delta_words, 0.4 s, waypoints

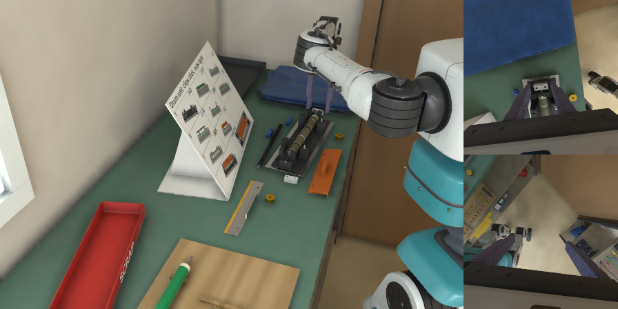R 788 461 1175, 0 100 0, 96 0 28, 128. L 284 718 1363, 0 100 0, 90 0 -43, 50. Base. Camera 782, 0 55 83, 100 -1 0

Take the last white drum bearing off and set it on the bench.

R right 0 L down 12 ccw 1 B500500500
